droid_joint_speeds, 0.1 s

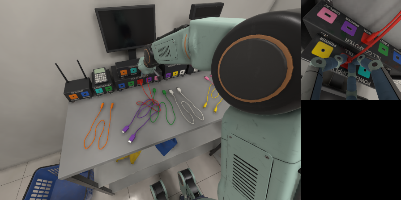R joints -2 8 96 -5 18 -84, 652 12 114, 70 0 -72, 0 100 0, 4, tips 0 -16 145, 6 4 146, -3 5 145. Torso joints 48. Base. Head -21 47. Camera 88 182 491, 64 -24 -73, -35 -94 0

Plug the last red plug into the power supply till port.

[-0.03, 0.03, -0.03, -0.07, 0.00, 0.08, 0.76, 0.000, 0.000, 0.000, 0.000, 0.000, 0.000, 0.000, 0.000, 0.000, 0.000, 0.000, 0.000, 0.00, 0.00, 0.00]
